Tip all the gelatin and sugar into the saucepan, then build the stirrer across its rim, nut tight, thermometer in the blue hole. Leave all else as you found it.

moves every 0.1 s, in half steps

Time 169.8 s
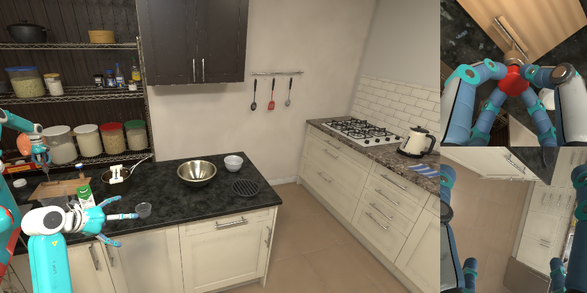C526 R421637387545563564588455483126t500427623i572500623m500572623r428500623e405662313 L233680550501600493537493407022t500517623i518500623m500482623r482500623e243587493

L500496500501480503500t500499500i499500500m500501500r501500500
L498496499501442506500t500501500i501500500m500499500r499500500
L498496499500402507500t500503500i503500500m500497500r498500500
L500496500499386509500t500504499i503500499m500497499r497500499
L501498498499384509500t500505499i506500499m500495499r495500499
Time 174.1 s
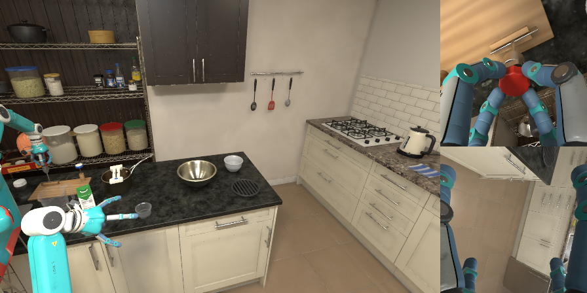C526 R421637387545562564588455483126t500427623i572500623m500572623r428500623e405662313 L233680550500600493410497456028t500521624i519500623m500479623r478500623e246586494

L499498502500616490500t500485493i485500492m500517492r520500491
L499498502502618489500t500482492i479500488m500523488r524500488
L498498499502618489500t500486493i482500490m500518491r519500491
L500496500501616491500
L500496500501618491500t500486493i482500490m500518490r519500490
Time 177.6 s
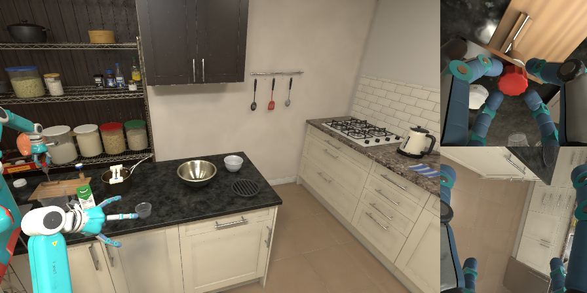C526 R421637387545562564588455483126t500427623i572500623m500572623r428500623e405662313 L233680550501600493599500513037t500525623i524500623m500475623r475500623e244587494

L500498500499382512500
L498498499499382512500e496500499
L498498499499384509500
L500498500499384509500
L498498499499382509500
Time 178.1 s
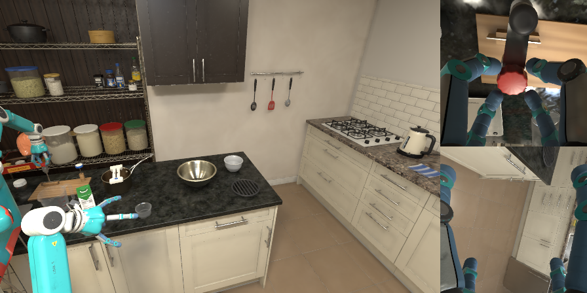C526 R421637387545562564588455483126t500427623i572500623m500572623r428500623e405662313 L233680550500600493531507595037t500525623i525500623m500475623r474500623e244587494

L500498500500382510500
L498498499499382512500
L498498499499382509500
L498498499499382509500
L500498500498384511500
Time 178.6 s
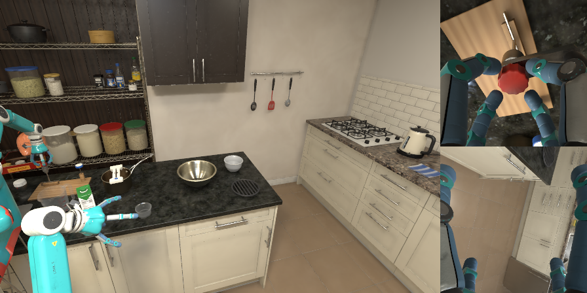C526 R421637387545563564588455483126t500427623i572500623m500572623r428500623e405662313 L233680550500600493428505569037t500525623i525500623m500475623r474500623e245586494

L500498500499384509500
L498498499500382510500
L498496499500382510500
L500496500499382509500
L500498500499382509500
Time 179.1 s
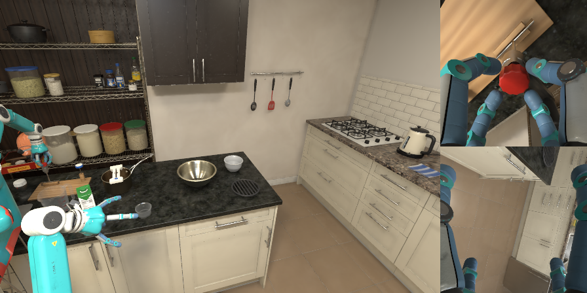C526 R421637387545562564588455483126t500427623i572500623m500572623r428500623e405662313 L233680550500600493406498465037t500525623i525500623m500475623r474500623e246586494

L498500499498384511500
L498498499499384509500
L498498499499382509500
L500496500499390509500
L500498500498432506500
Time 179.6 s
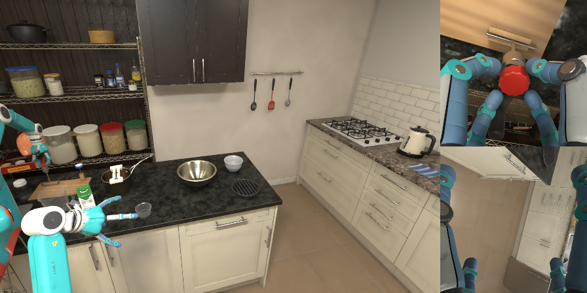C526 R421637387545562564588455483126t500427623i572500623m500572623r428500623e405662313 L233680550500600493488493401037t500525623i525500623m500475623r474500623e247586495

L498498499501476503500
hold
hold
L498498499501508498500t500495500i497500500m500503500r504500500
L499500502499522497500i496500500m500504500r505500500
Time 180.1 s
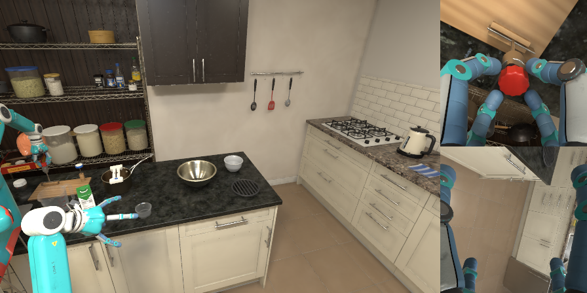C526 R421637387545563564588455483126t500427623i572500623m500572623r428500623e405662313 L233680550500600493497493400036t500524623i525500623m500475623r475500623e247586495

L499500502499558494500t500495500m500504500r505500500
L498498499501596491500t500495500i496500500m500504500r505500500
L498498499501614491500t500495500i496500500m500504500r505500500
L500496500501618491500t500500499i496500501m500504501r501500500
L500498500501618491500t500501499i496500500m500499500e491502496
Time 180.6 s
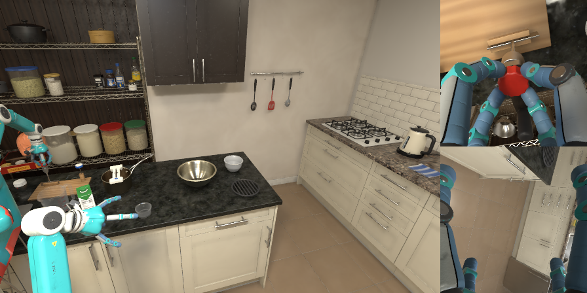C526 R421637387545562564588455483126t500427623i572500623m500572623r428500623e405662313 L233680550500600493422496437027t500519624i520500623m500479624r480500624e247586495

L500498500502616489500t500494498i495500498m500506498r508500497
L500498500501618488500t500487495i487500493m500514493r517500492
L498498499501618491500t500483493i482500490m500520490r522500489
L500498500501618491500t500488494i485500492m500517491r518500491
L500496500501618491500
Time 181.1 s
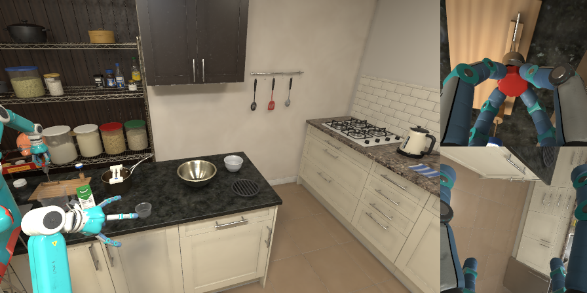C526 R421637387545563564588455483126t500427623i572500623m500572623r428500623e405662313 L233680550500600493410503543023t500517623i518500623m500481623r482500623e245587494

L500496500501618491500r517500492
L498496499500616490500m500516493
L498496499500618490500
L499496497502618489500
L501496498502618489500
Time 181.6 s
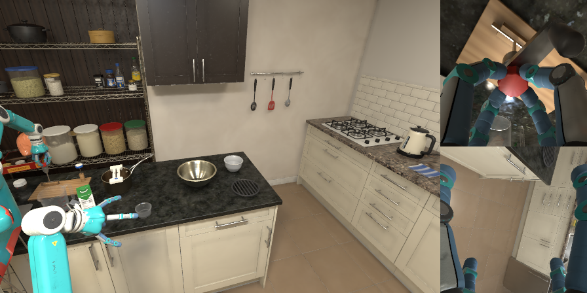C526 R421637387545563564588455483126t500427623i572500623m500572623r428500623e405662313 L233680550500600493499507600023t500517623i518500623m500480623r482500623e245587494

L500496500501618491500
L498496499501616491500
L498496499500616490500
L498496499500618490500
L498496499501618491500
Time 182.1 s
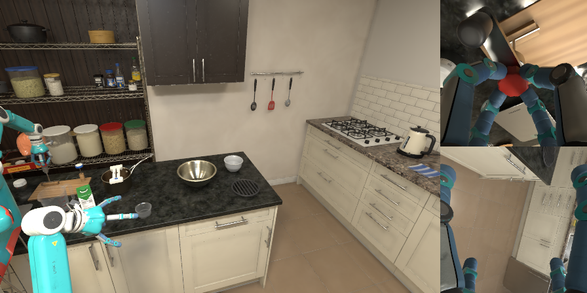C526 R421637387545563564588455483126t500427623i572500623m500572623r428500623e405662313 L233680550500600493584504554023t500517623i518500623m500480623r481500623e244587494

L498496499502618489500
L498496499501618488500
L500496500501618491500
L500496500501618491500
L500496500501616491500i485500492m500518491r518500491e491504496
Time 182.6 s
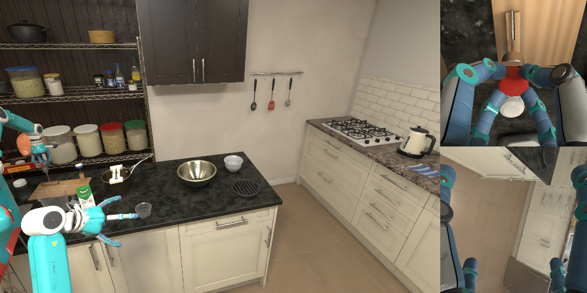C526 R421637387545563564588455483126t500427623i572500623m500572623r428500623e405662313 L233680550500600493579495439024t500517623i518500622m500480623r481500623e243587493

L500496500501610491500t500486493i482500490m500520489r520500489
L498498499500496500500t500485493i480500489m500522488r523500488
Lm499523487
hold
Lr522500488
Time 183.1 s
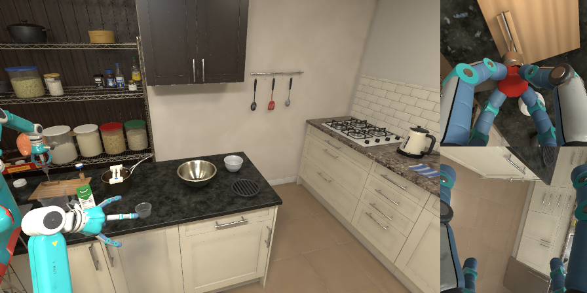C526 R421637387545563564588455483126t500427623i572500623m500572623r428500623e405662313 L233680550500600493565495424023t500517623i518500622m500481623r482500623e243588493

hold
Lt500487494i482500491m499520490r520500490
L498498499500494500500t500494497i492500496m500509496r509500496
L498498499499486502500t500501500i501500500m500499500r499500500
L498498499499456504500t500502500i502500500m500498500r498500500
L500498500500418507500t500503500i503500500m500497500r497500500
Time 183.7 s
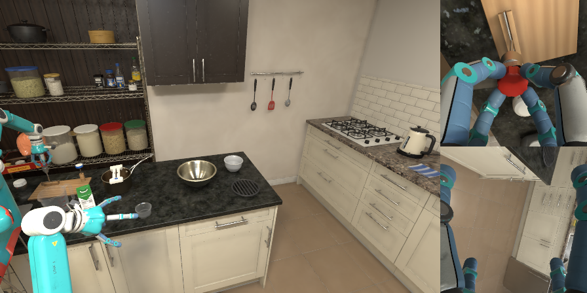C526 R421637387545563564588455483126t500427623i572500623m500572623r428500623e405662313 L233680550500600493577495436026t500518623i520500622m500479623r480500624e243588493

L500498500500396507500t500504500i503500500m500497500r496500500
L498498499499390509500t500506500i505500500m500495500r495500500
L498496499500390510500i505500501
L498498499500390510500i504500501m500498500
L500498500499390509500i501500500m500501500
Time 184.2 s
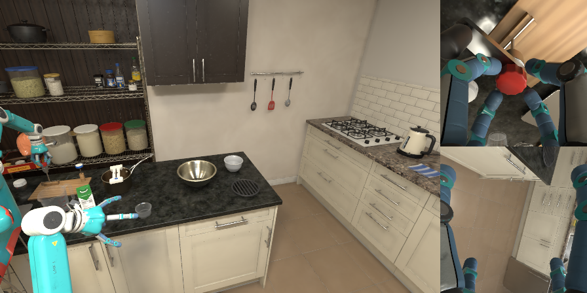C526 R421637387545563564588455483126t500427623i572500623m500572623r428500623e405662313 L233680550500600493595502532038t500525623i526500623m500474623r475500624e244587493

L500498500499392509500m500501500
L500498500500424507500i499500500
L498498499501468503500
L498496499
hold
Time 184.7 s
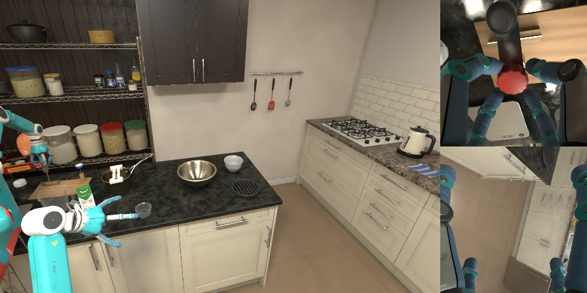C526 R421637387545563564588455483126t500427623i572500623m500572623r428500623e405662313 L233680550500600493563506577037t500525623i525500623m500475623r475500624e244587494

Lt500498500i498500500m500501500r503500500
Lt500495500i495500500m500505500r506500500
Lt500495500i495500500
Lt500495500i495500500m500505500r506500500
Lt500495500i500500499m500505500r506500500
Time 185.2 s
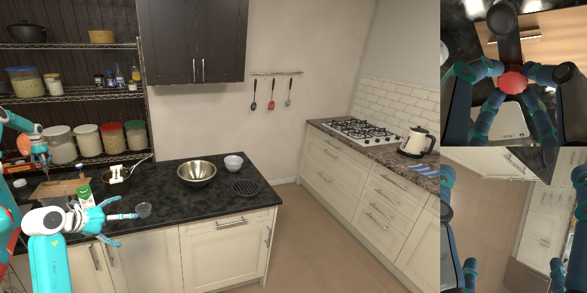C526 R421637387545563564588455483126t500427623i572500623m500572623r428500623e405662313 L233680550500600493564506577027t500520624i521500624m500479623r481500624e244587494

Lt500499500i501500500m500505500r506500500
Lm500505500r506500499
Lt500490496i486500495m500511495r512500494
Lt500479489i472500485m500524485r525500484
Lt500476486i468500480m500529480r529500479
Lt500477486i469500480r529500479
Lt500477486i469500480m500529480r529500479
Li468500479r530500478
Lt500476485m501530479
Li467500478m501531478r531500477
Lt500475484i466500477m501531477r532500476
Li466500476m501532476r532500475
Lt500474483i465500475m501533475r533500474
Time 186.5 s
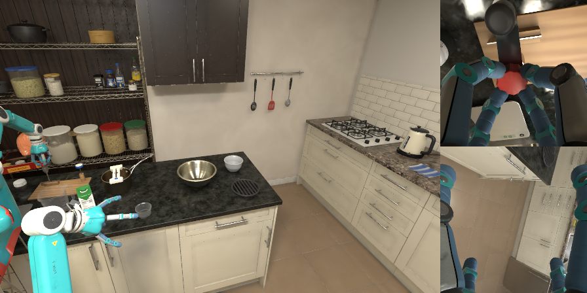C526 R421637387545563564588455483126t500427623i572500623m500572623r428500623e405662313 L233680550500600493564506577021t500517623i520500623m500483622r485500623e244587494

L498498499500502500500t500474482i464501474m501533474
L498502499500504500500t500473482m501534474r534501473
L498504499500504500500i463501473m501535473r535501472
L498506499498506499500t500471480i461501470m501537470r537501469
L498506499498510499500m501537470
